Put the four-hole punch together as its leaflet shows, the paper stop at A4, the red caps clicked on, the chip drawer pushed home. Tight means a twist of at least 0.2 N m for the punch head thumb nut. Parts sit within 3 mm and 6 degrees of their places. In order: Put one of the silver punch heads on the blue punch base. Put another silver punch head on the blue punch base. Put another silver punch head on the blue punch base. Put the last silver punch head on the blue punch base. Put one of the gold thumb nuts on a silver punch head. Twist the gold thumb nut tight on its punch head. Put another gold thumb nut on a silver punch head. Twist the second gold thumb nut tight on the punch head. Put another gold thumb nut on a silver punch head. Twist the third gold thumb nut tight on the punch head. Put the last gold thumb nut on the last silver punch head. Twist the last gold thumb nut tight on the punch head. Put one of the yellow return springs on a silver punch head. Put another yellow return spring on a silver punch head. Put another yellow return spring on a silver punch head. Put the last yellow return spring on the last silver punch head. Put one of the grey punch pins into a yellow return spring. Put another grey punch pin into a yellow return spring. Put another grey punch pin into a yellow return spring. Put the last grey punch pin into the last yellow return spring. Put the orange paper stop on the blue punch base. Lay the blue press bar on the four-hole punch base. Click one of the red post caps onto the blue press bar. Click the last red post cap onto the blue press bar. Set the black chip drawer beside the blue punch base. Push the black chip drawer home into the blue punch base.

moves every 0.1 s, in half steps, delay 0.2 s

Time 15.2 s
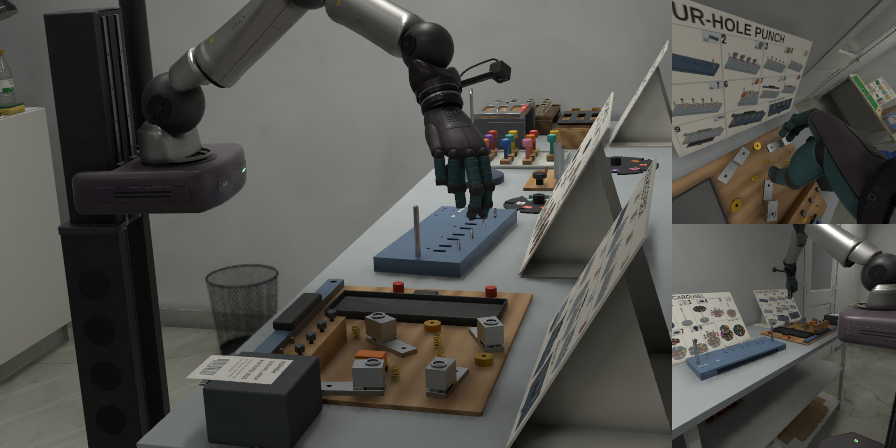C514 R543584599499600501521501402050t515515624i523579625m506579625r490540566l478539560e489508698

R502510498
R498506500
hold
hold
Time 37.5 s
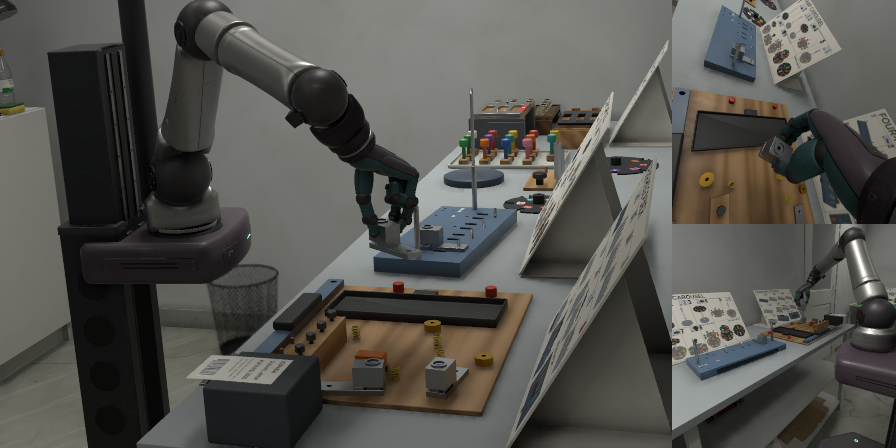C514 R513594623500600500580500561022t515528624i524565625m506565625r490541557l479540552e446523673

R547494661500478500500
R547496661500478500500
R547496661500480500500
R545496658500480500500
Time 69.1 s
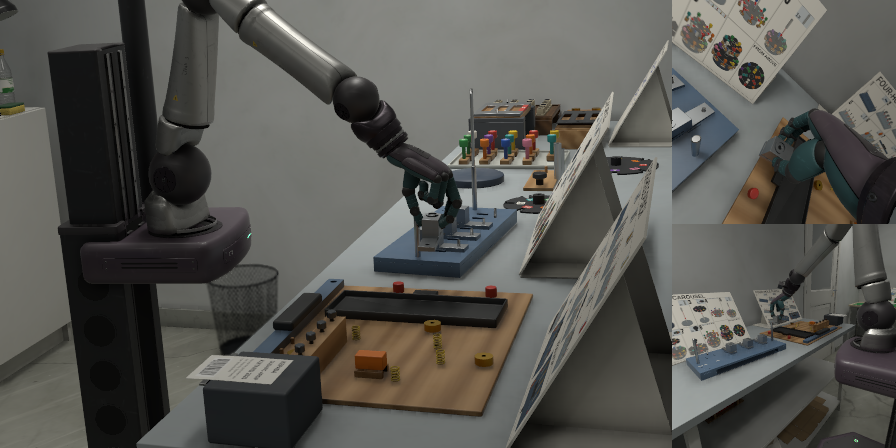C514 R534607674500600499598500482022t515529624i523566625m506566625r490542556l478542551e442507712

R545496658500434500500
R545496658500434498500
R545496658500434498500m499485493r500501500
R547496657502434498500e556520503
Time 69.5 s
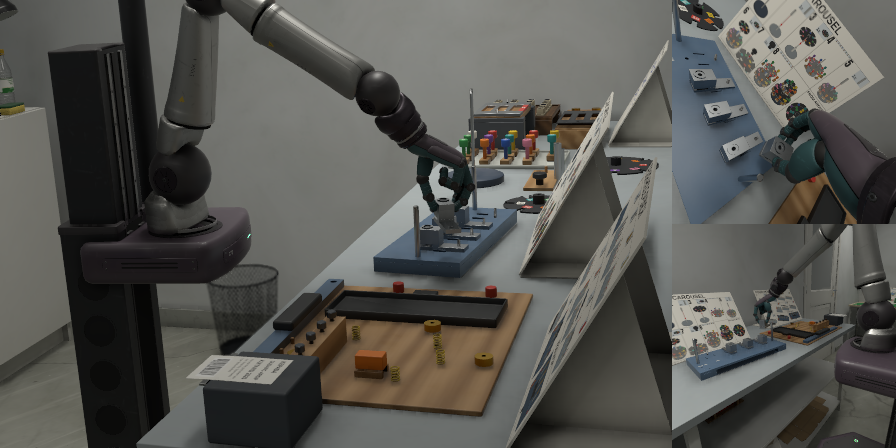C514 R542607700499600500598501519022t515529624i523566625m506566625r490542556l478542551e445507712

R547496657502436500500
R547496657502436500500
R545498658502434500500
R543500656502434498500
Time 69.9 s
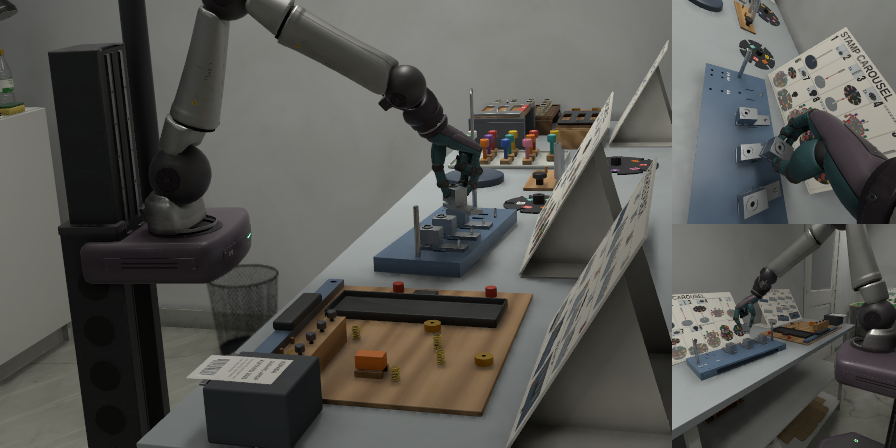C514 R551607726500600500584500555022t515529624i523566625m505566625r490543556l478542551e453510712

R542510645500440498500
R537522628500446498500
R526536593500462500500
R515542558502476500500
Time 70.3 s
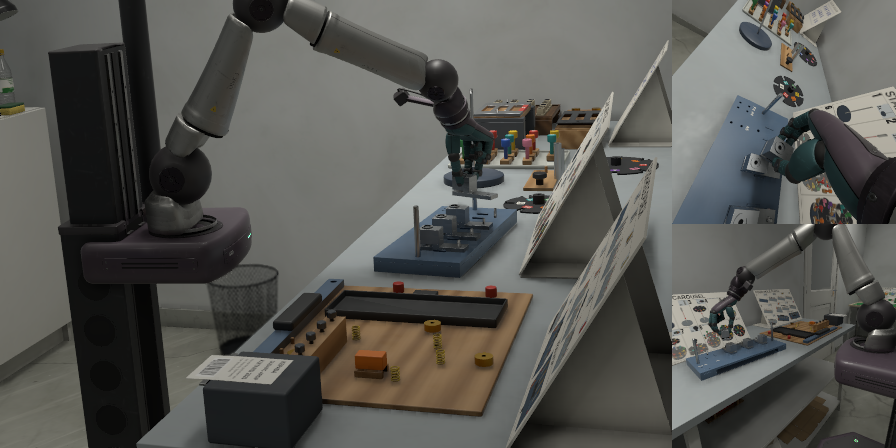C514 R558608753500600500558500582022t515529624i523566625m505566625r490543556l478542551e467517714

R505534524
R500520508
R498508500
R498504498500500498500
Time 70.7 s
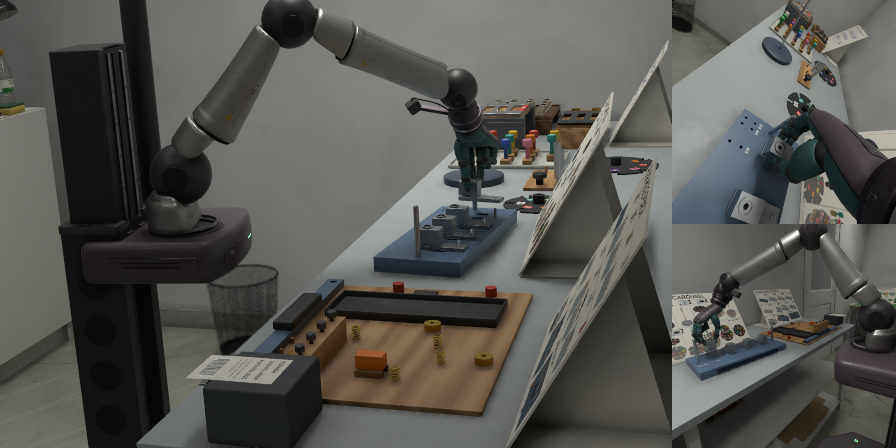C514 R562614765499600500542501591022t515529624i523566625m505566625r490543556l478542551e477524717

Rt502527490m500486494
hold
hold
hold
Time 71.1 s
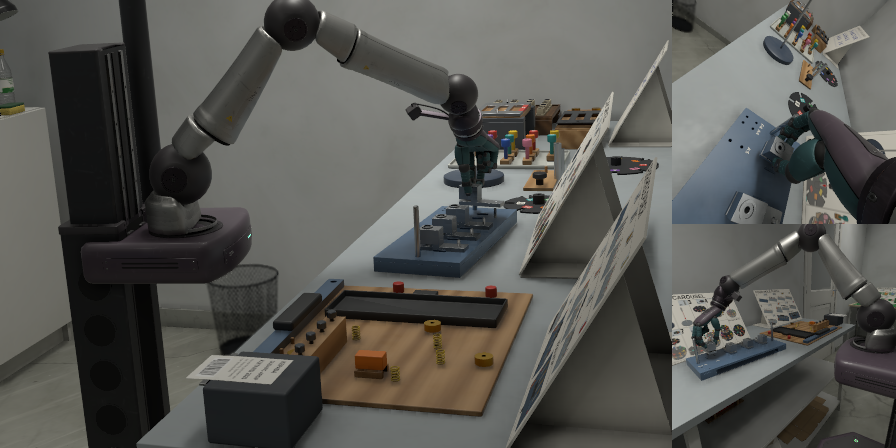C514 R562616765500600500542500591022t515529624i523566625m505566625r490543556l478542551e478525716

hold
R496496497
R497496495
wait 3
R494496499501498496500
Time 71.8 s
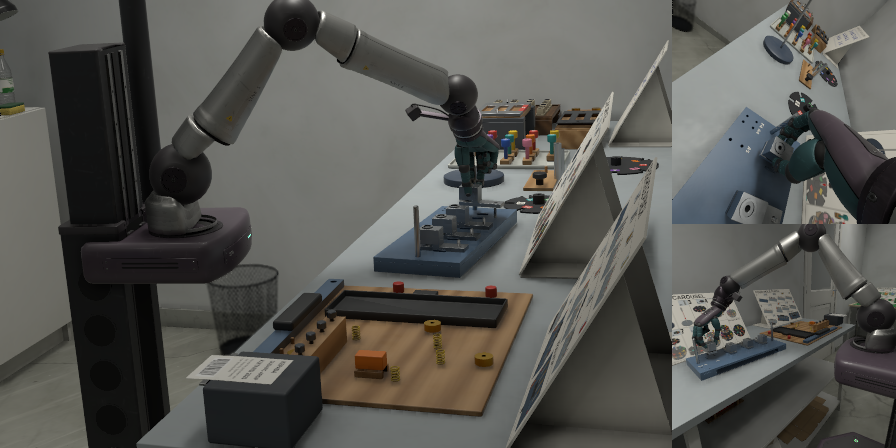C514 R562616765500600500542500591022t515529624i523566625m506566625r490543556l478542551e478525716

R490496498501496494500
R490498498
hold
R498500500
R498502500
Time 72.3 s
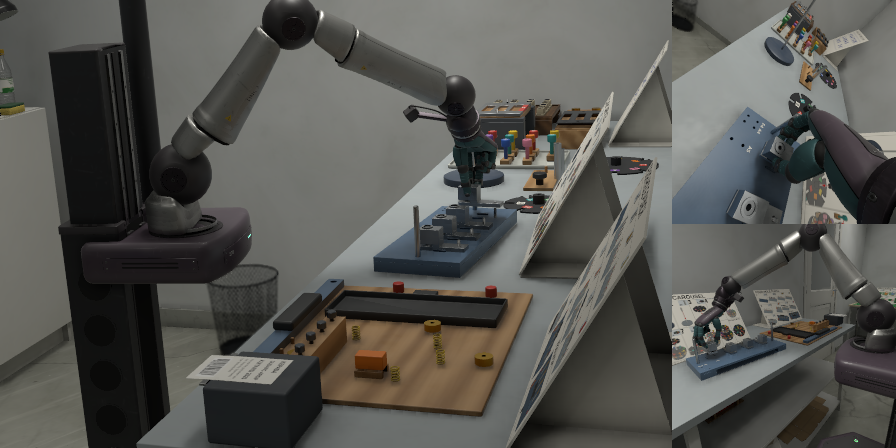C514 R561616765502600501541499591022t515529624i523566625m506566625r490543556l478542551e477524715

R498504500
R498504498
R498502498
R498502498
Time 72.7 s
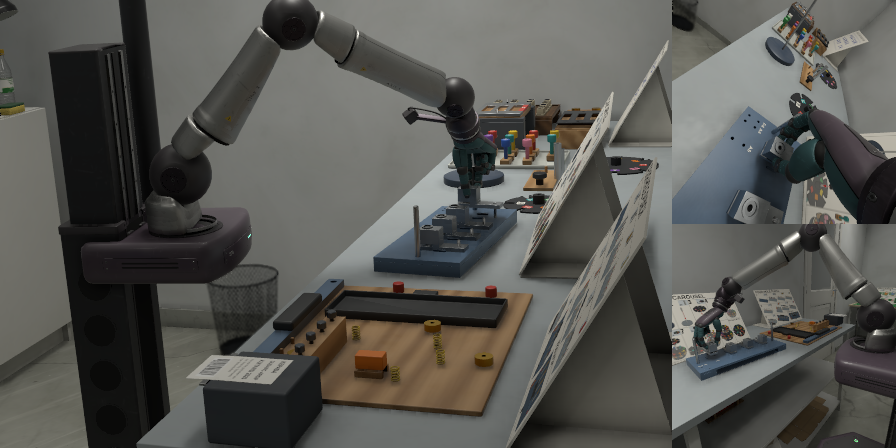C514 R561617765502600501540498591022t515529624i523566625m506566625r490543556l478542551e478524715

hold
hold
hold
hold
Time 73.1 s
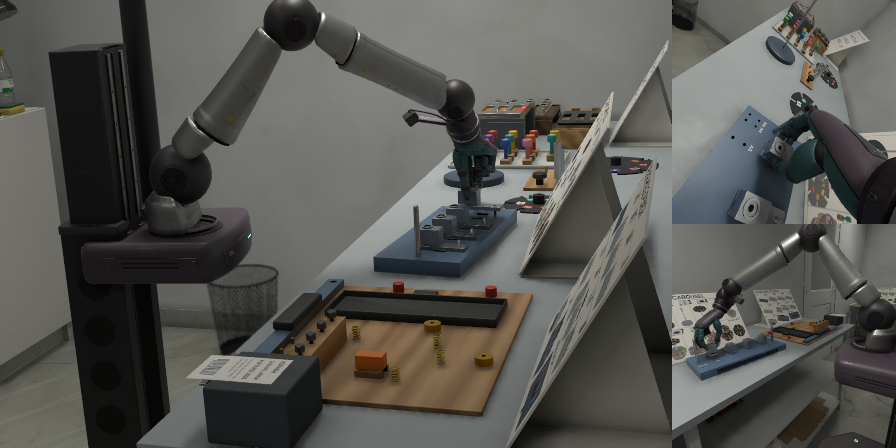C514 R562618765502600501540498591022t515529624i523566625m506566625r490543556l478542551e478525715

R496502499
R496508499498502498500
R496512499
R498512500
R498510500
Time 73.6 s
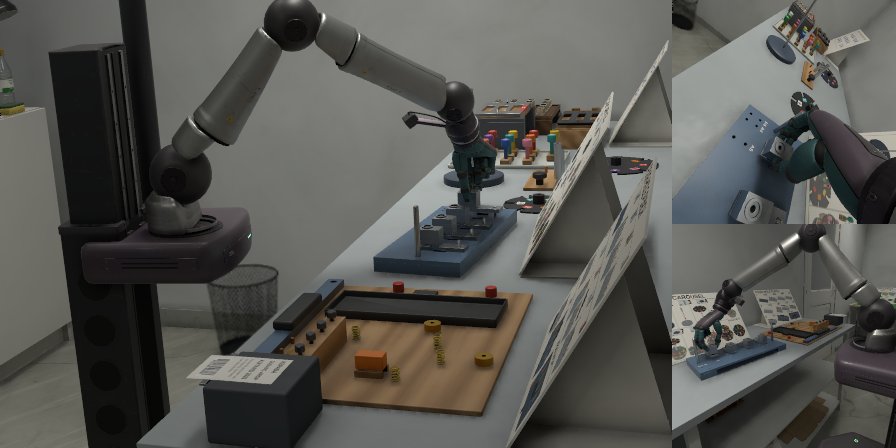C514 R561619765503600500541499591022t515529624i523566625m506566625r490543556l478542551e478525715

R498508500
R498506498
R498504498
hold
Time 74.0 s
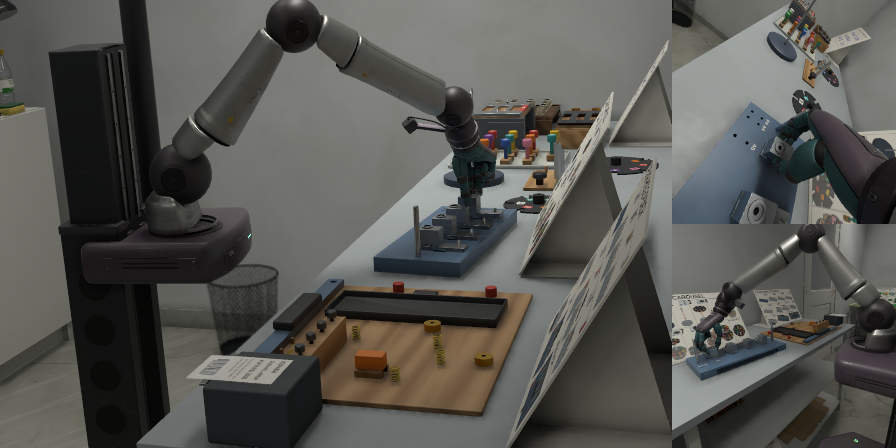C514 R561622765503600500541499591022t515529624i523566625m506566625r490543556l478542551e479526715

hold
hold
R496498499t501521494i499489497m500489496
Rt500507498i500496499m500496499
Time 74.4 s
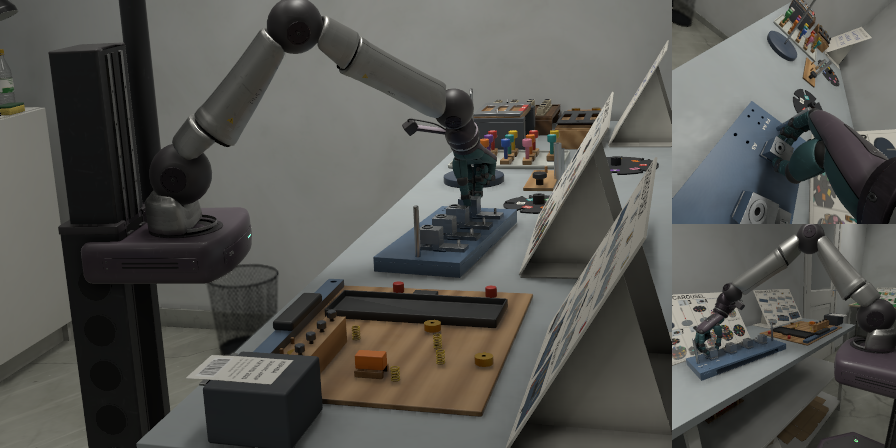C514 R562622765503600500541499591022t515529624i523566625m506566625r490543556l478542551e479526715

Rt500499500i500501500m500501500
Rt500497500i500503500m500503500
Rt500496500i500505500m500505500
Rt501494500i500506500m500506500r500498503l500499504
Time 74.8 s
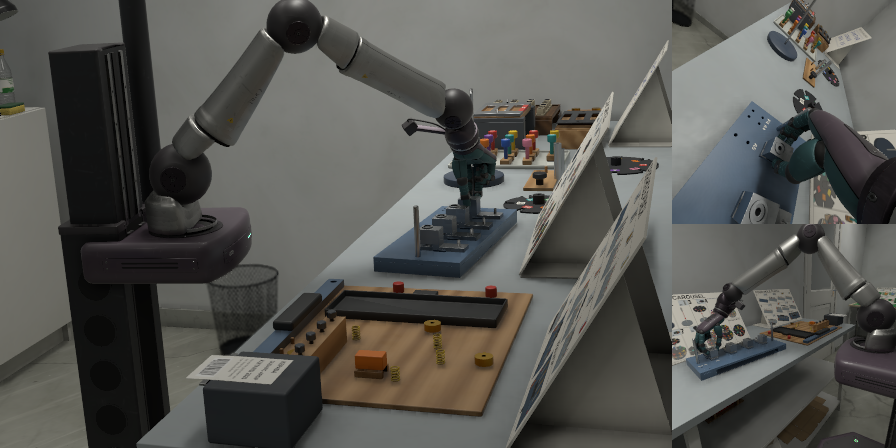C514 R561622765503600500541499591026t514527624i523567625m506567625r490543556l478542551e479526715

Ri500503500m500503500r500499503l500499503
Rt500498500r500498506l501498505
Rl500500503
Rl500501503
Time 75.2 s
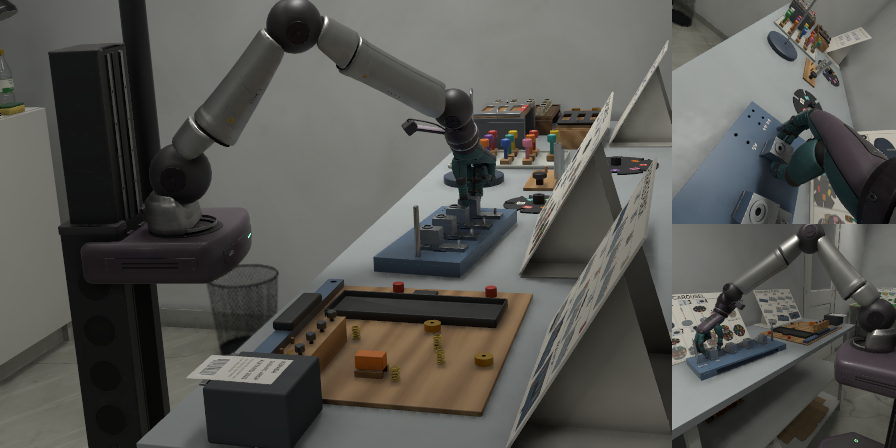C514 R561622765503600500541499591037t515521624i523573625m506573625r490542559l478541554e479526715

Rr500500502l500500502
Rr500500502
R498496498r500500502
R499482496r500500502l501500501
R498464491502502500500
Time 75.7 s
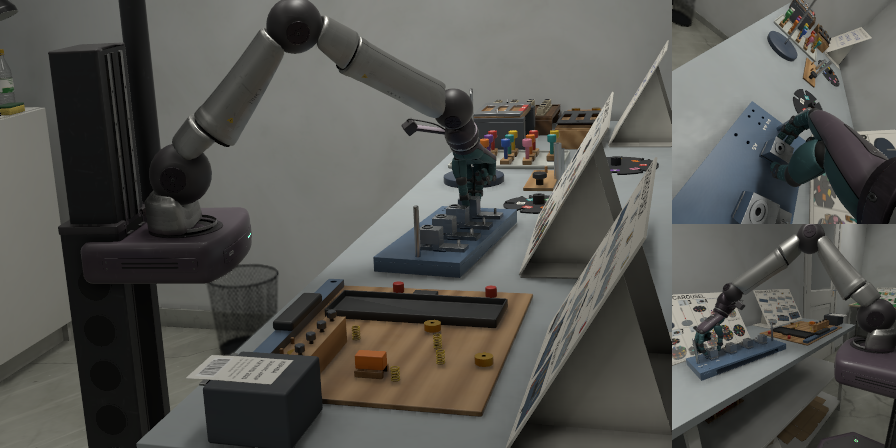C514 R561622765503600500541499591036t515521624i523572625m506573625r490541564l478540558e479526715

R496442471502508500500l500500501
R491432443500514500500l500499501
R487444403500526500500
R485464372500534500500e444464474
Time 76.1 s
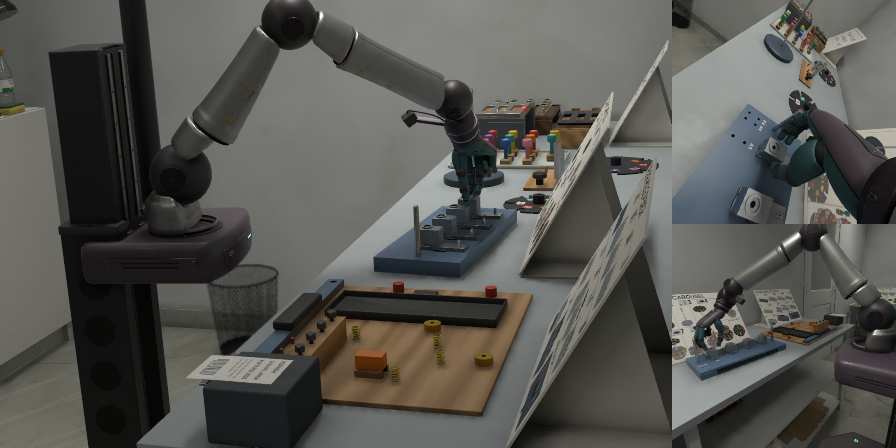C514 R561617763503600501543498590036t515521624i523572625m506573625r490541565l478540559e477524714

R482486349502540500500e447470469
R481494343502542500500
R482498341500542502500
R482498341500544502500
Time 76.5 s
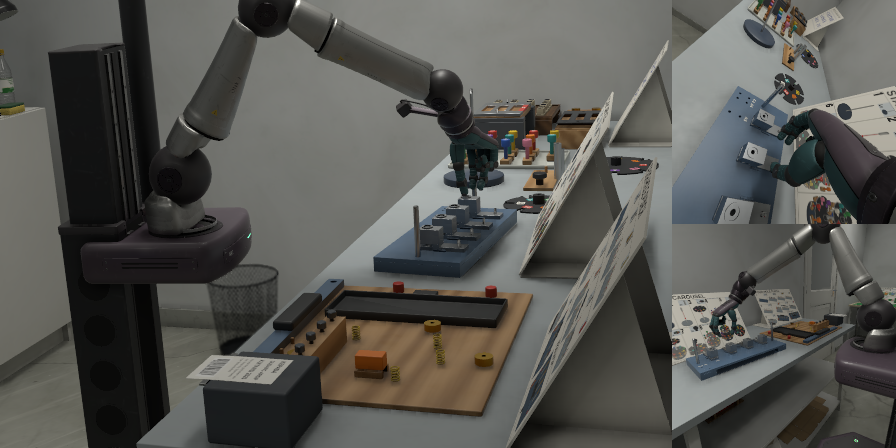C514 R559611742503600500559498580036t515521624i523572625m506573625r490541566l479539559e468518710

R482498341500544502500
R482498341500544500500
R482500341500542500500
R482500341500542500500
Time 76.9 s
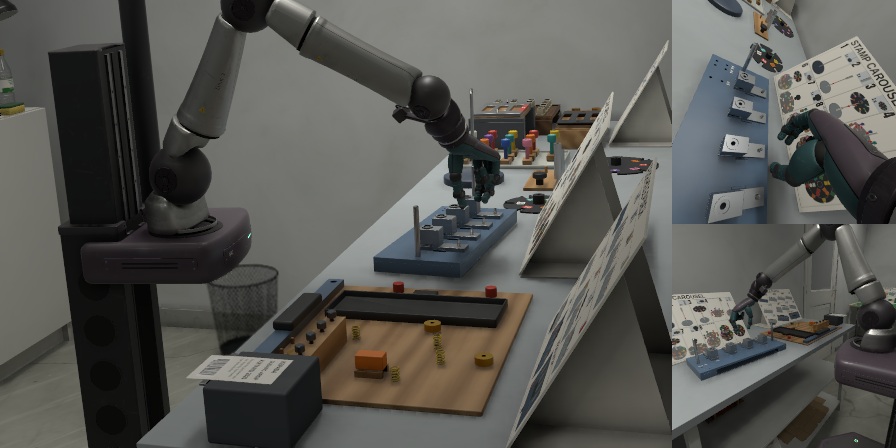C514 R556611716502600500578498563036t515521624i523572625m506573625r490541566l479539559e461515705

R482498341500542500500
R482498341500542500500
R481498343500542500500
R481500343500544502500
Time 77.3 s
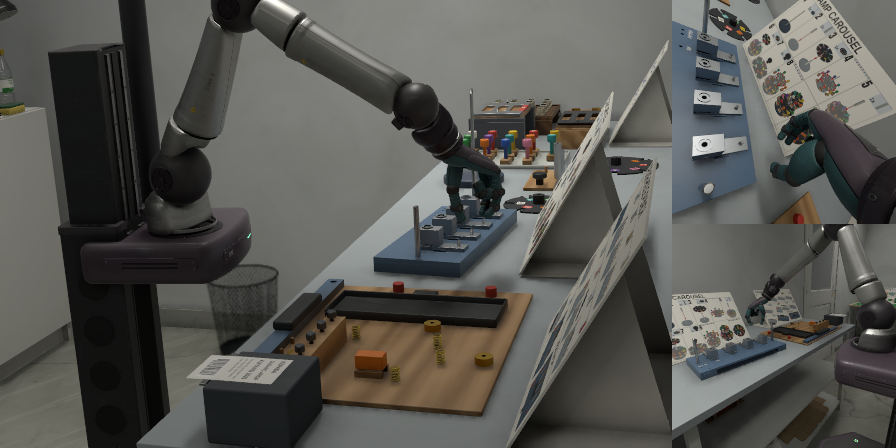C514 R554611690502600500591498542036t515521624i523572625m506573625r490541566l479539559e457514700

R481500343500544502500
R481500343500544500500e516516473
R482498341500542500500
R482498341500542500500
